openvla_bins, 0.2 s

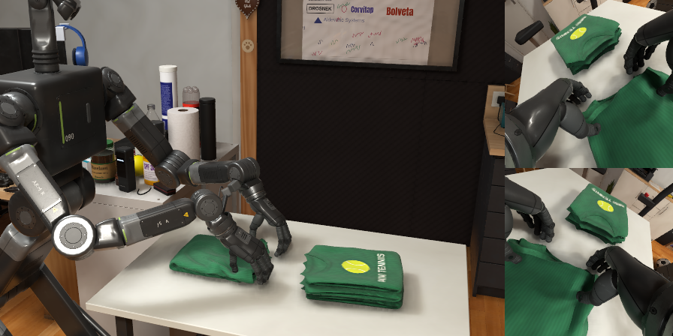R -8 261 1430, -1 85 53, 96 15 -22, 58, tips 15 10 125, 21 83 126, 4 83 125, -13 83 122, -28 85 109. L 36 221 1550, -15 98 15, -92 -20 35, 58, tips 14 -10 124, 21 -83 125, 4 -83 125, -13 -84 121, -28 -86 110. Base. Camera 1531, 0 -95 -32

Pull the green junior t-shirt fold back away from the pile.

128 130 129 128 128 128 155 128 128 128 128 128 128 128 128 128 128 128 128 128 128 128 128 130 129 128 128 128 153 128 128 128 128 128 128 128 128 128 128 128 128 128 128 128 128 128 128
